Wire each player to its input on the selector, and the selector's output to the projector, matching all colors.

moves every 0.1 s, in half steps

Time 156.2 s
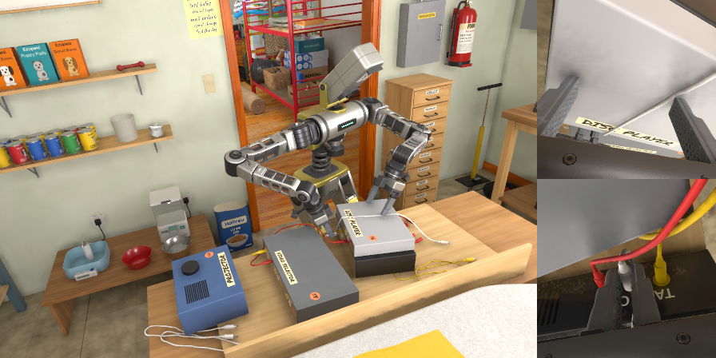C527 R537709529541591502492502600010e452641560 L577688535455588483532497405087e638650606

R507530501503498506500
R507524504
R509522505 L506526500507498498500
R509522505
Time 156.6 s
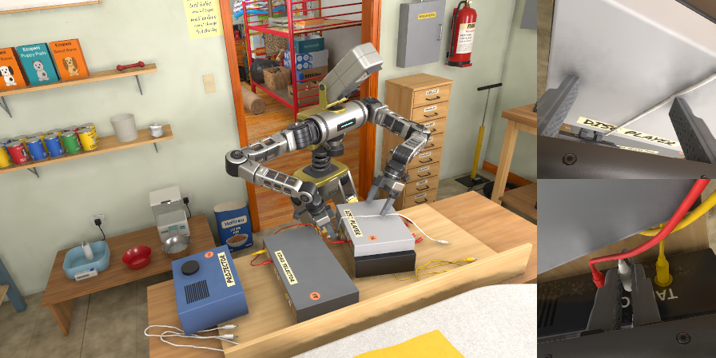C527 R538710529540592502493501600010e453640557 L577688535455588483531498405087e637650606

hold
hold
R512520505
R514520505
hold
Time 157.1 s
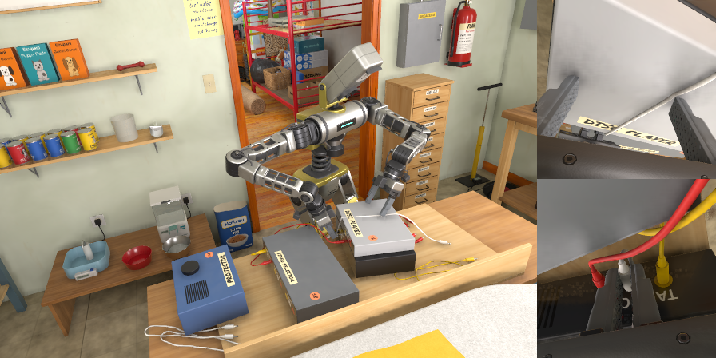C527 R538711529539592502493501600010e454640556 L577688535455588483531498405087e637650606

hold
R506520505
R499518504
R496516504
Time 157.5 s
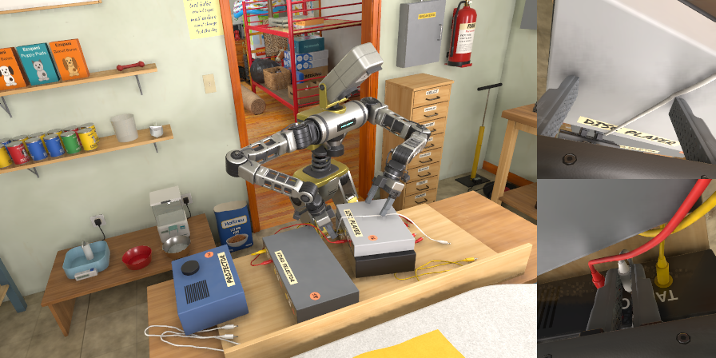C527 R538711529540592502492501600010e454640557 L577688535454587483531498405087e637650606

R497514503
R504512501
R509512503 L508528500
R509510503
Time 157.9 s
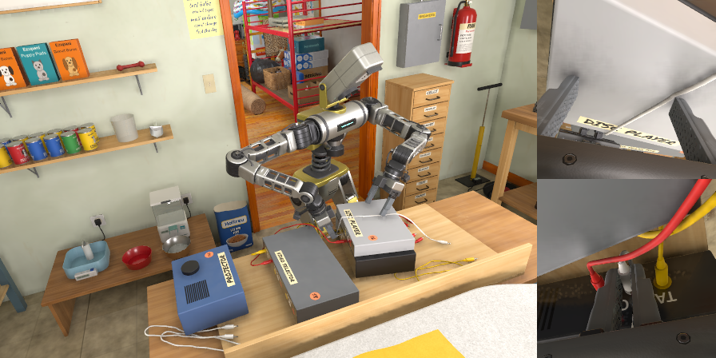C527 R538711530539592502492501600010e454640557 L577688535454587483531498405087e638650606

R509510503 L508528500
hold
R509512503
hold
R511512502
R514512502
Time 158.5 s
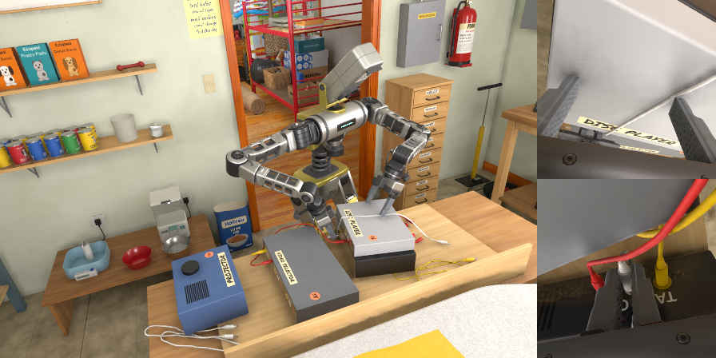C527 R538711530539592502492501600010e454640556 L577688535455587483531498405087e638650606

hold
R514510502
hold
hold
R506510503
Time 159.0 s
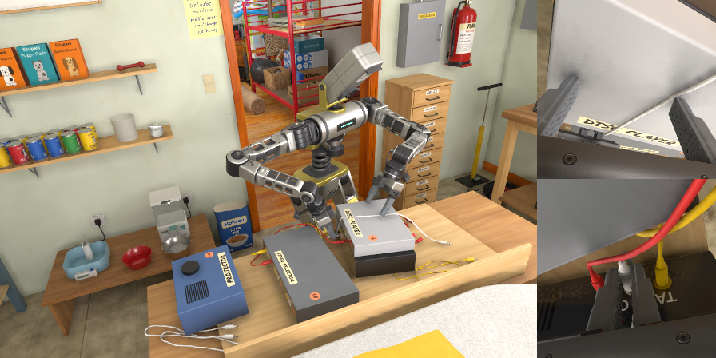C527 R538711530538592502492501600010e454639556 L577688535455588483531498405087e638650606

R496512502
R494516500
R497518500
R504518501
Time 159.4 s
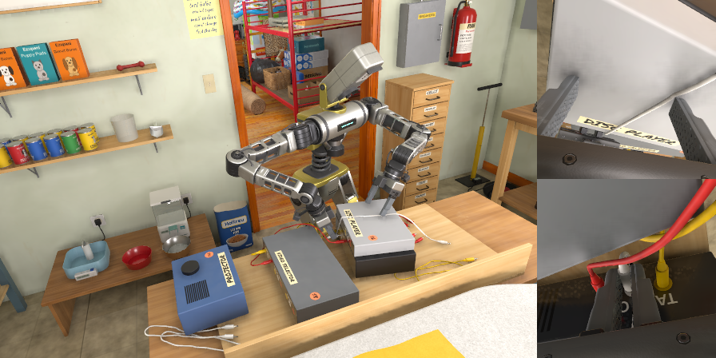C527 R538712530540591502492501600010e454640557 L577688535454587483531498405087e638650606

R509516503 L508528500
R510516504 L510528501
hold
R509516503
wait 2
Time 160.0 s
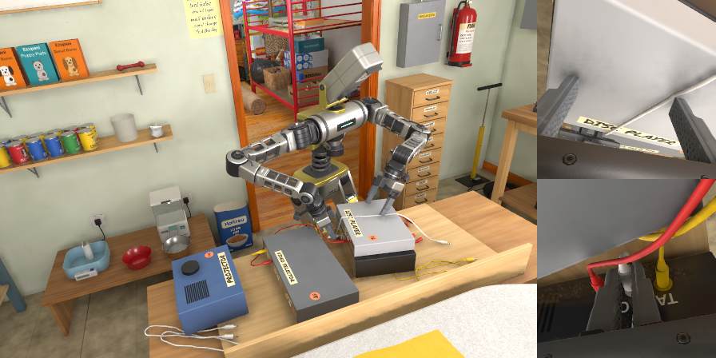C527 R538712530539592502492501600010e454639556 L577688535454587483531497405087e638650606

R511516502
R514516502
hold
hold
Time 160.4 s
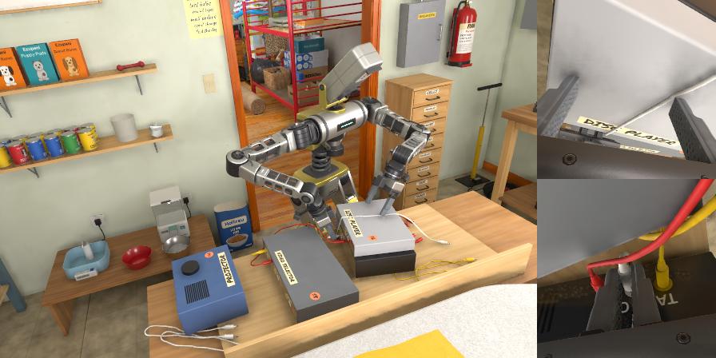C527 R538712530539592502492501600010e454639556 L577688535455587483531497405087e638650606

R506516503
R497516503
R496514504
R497512506
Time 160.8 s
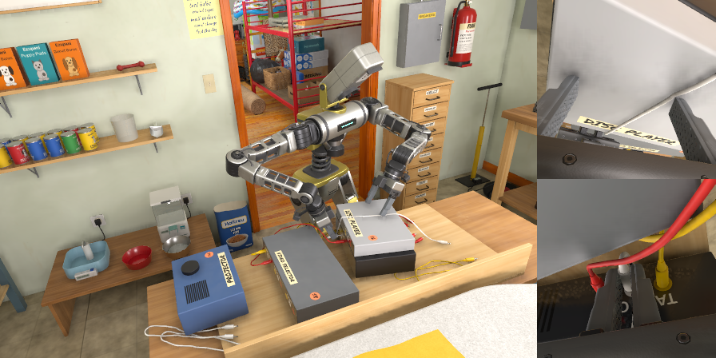C527 R538712530540591502492501600010e454640557 L577688535454587483531498405087e638650606

R503512506
R509512505 L508528500
hold
R510512504 L508526500
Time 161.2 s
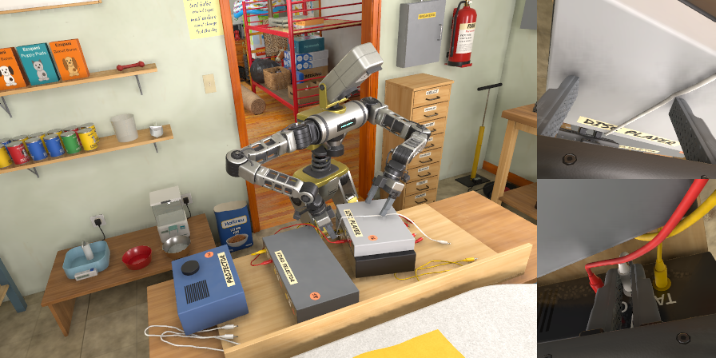C527 R538712530539592502493501600010e454639557 L577688535454587483531498405087e637650606

hold
hold
R512512505
R514512505
hold
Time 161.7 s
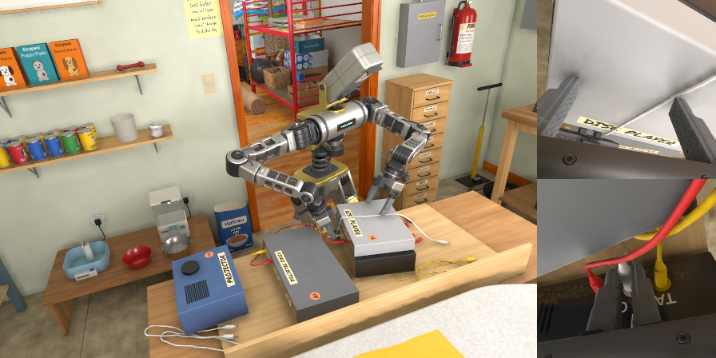C527 R538712530539592502493501600010e454639556 L577688535455588483531498405087e638650606

hold
R504512504
R497512503
R496512499
